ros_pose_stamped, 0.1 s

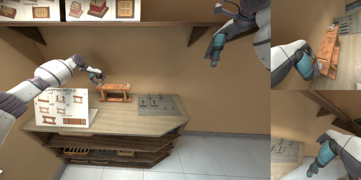R 738 -228 504, 0 1 -100, 99 -17 0, 119, tips 21 -14 152, 30 130 154, 6 130 155. L 813 545 206, 0 0 -100, -82 58 0, 9, tips 24 -37 132, 26 -79 134, 9 -55 82. Camera 190 23 642, 79 21 -58, 26 -97 0
right_pose: {position: {x: 0.7381, y: -0.2281, z: 0.5039}, orientation: {x: -0.765, y: -0.643, z: -0.002, w: 0.001}}
right_gripper: {position: 0.1190}
right_thumb: {thumb_x: 0.0213, thumb_y: -0.0136, thumb_z: 0.1519}
right_index: {index_x: 0.0299, index_y: 0.1296, index_z: 0.1536}
right_middle: {middle_x: 0.0058, middle_y: 0.1303, middle_z: 0.1545}
left_pose: {position: {x: 0.8132, y: 0.5445, z: 0.2064}, orientation: {x: -0.461, y: 0.887, z: -0.001, w: 0.001}}
left_gripper: {position: 0.0089}
left_thumb: {thumb_x: 0.0243, thumb_y: -0.0375, thumb_z: 0.1321}
left_index: {index_x: 0.0264, index_y: -0.0785, index_z: 0.1344}
left_middle: {middle_x: 0.0089, middle_y: -0.0550, middle_z: 0.0819}

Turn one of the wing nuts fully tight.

right_pose: {position: {x: 0.7376, y: -0.2283, z: 0.5030}, orientation: {x: -0.766, y: -0.643, z: -0.002, w: 0.001}}
right_thumb: {thumb_x: 0.0212, thumb_y: -0.0135, thumb_z: 0.1519}
left_pose: {position: {x: 0.8176, y: 0.5167, z: 0.2160}, orientation: {x: -0.560, y: 0.828, z: -0.002, w: 0.001}}
left_gripper: {position: 0.0134}
left_thumb: {thumb_x: 0.0243, thumb_y: -0.0347, thumb_z: 0.1330}
left_index: {index_x: 0.0263, index_y: -0.0813, index_z: 0.1349}
left_middle: {middle_x: 0.0089, middle_y: -0.0555, middle_z: 0.0908}
